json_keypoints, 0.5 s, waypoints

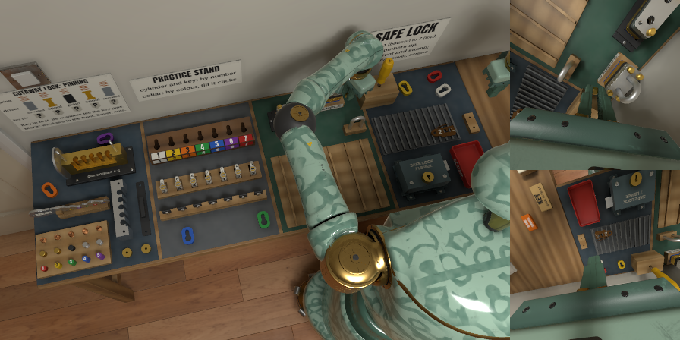R 420 -261 248, 1 -1 -100, 1 100 -1, 0. L 563 51 114, 1 0 -100, 93 37 1, 11. Base. Camera -41 447 1258, 35 -7 -93, -21 -98 0
{"right": {"points": [419.1, -259.5, 367.9, 420.2, -270.6, 248.0, 420.4, -250.6, 247.8]}, "left": {"points": [562.0, 51.1, 233.9, 577.3, 56.6, 114.0, 548.5, 45.0, 113.8]}, "base": [0.0, 0.0, 0.000]}

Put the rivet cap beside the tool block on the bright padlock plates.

{"right": {"points": [419.3, -259.4, 367.9, 420.4, -270.5, 248.0, 420.6, -250.5, 247.8]}, "left": {"points": [563.7, 116.5, 228.3, 569.7, 124.3, 108.3, 558.4, 107.8, 108.3]}}
